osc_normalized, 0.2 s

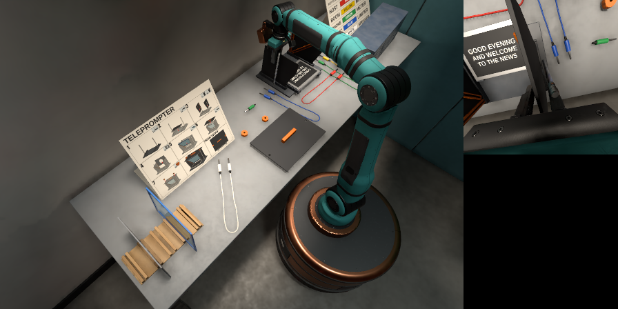R 639 -328 151, 1 3 -100, 20 98 3, 27. Base. Camera 216 742 1058, 29 -46 -84, -85 -53 0

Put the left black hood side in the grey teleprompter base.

[0.000, 0.000, 0.000, 0.000, 0.000, 0.000, 0.51, 0.000, 0.000, 0.000]
